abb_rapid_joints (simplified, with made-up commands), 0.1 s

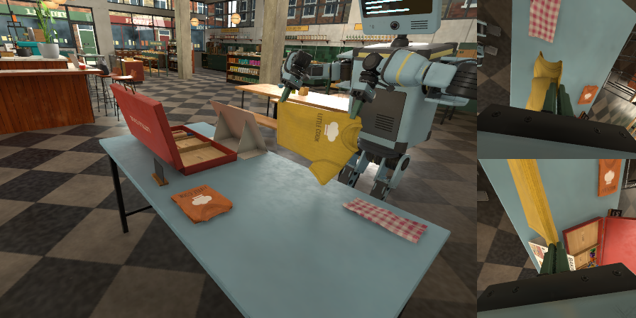R joints 86 52 -64 121 68 -101 -38, 454 -256 351, 38 -7 -92, 91 17 37, 3. L joints 104 32 -85 126 -103 99 12, 390 110 353, 36 7 -93, 91 17 37, 5. Torso joints 511. Base. Camera 1279 724 588, -46 -78 -41, -87 49 4
T_ROB_R: MoveAbsJ [85.6,52.5,-64.5,121.1,67.8,-100.7,-37.7], v10, fine, tool0;
T_ROB_R: g_MoveTo 3.3;
T_ROB_L: MoveAbsJ [104.0,32.2,-84.8,125.8,-103.1,98.8,12.2], v10, fine, tool0;
T_ROB_L: g_MoveTo 4.8;
Set_torso [511.1];
Set_base [0.0,0.0,0.0];

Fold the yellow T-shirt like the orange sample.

T_ROB_R: MoveAbsJ [84.7,50.9,-65.5,117.9,66.4,-99.4,-39.1], v150, fine, tool0;
T_ROB_R: g_MoveTo 0.1;
T_ROB_L: MoveAbsJ [102.5,32.6,-86.0,123.3,-104.8,97.3,9.6], v150, fine, tool0;
T_ROB_L: g_MoveTo 6.5;
Set_base [-0.1,0.1,0.0];
